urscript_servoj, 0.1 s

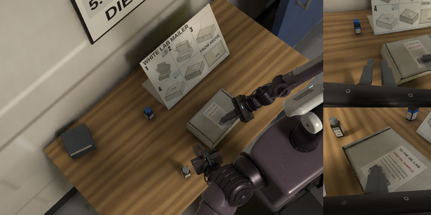R joints 59 52 -114 109 1 -1 -131, 371 -12 886, 22 79 -57, 96 -27 0, 0. L joints -31 64 -57 143 59 -27 -165, 310 177 981, 82 -13 -56, -16 -99 0, 14. Torso joints 834. Base. Camera -64 447 2488, 37 -15 -92, -55 -83 -9
servoj([1.0268, 0.9036, -1.9934, 1.9038, 0.0127, -0.0088, -2.2842]) # right
rq_move(255) # right
servoj([-0.5324, 1.1190, -1.0003, 2.4884, 1.0334, -0.4629, -2.8749]) # left
rq_move(222) # left
set_torso([0.834])
set_base([0.000, 0.000, 0.0000])

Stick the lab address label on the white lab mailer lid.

servoj([1.0259, 0.8962, -1.9958, 1.8931, 0.0022, -0.0158, -2.2791]) # right
servoj([-0.5332, 1.1194, -1.0001, 2.4883, 1.0340, -0.4629, -2.8725]) # left
set_base([0.000, 0.000, -0.0001])
